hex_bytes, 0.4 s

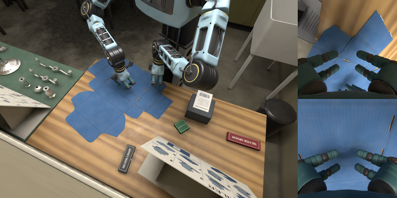R -136 753 575, 7 100 -5, 77 -9 -63, 32, tips 19 -24 109, 19 24 109, -19 24 109, -19 -24 109. L 40 732 573, -9 96 -28, -1 -28 -96, 35, tips 19 25 110, 19 -26 110, -19 -26 110, -19 26 110. Base. Camera 776, 0 84 54, 100 0 0

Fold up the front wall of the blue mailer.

7FF7FC800800800800B4B8008008008008008008008008008008008006F45C475B71071FB5DAF9800800800800800800800800800800800800800800800
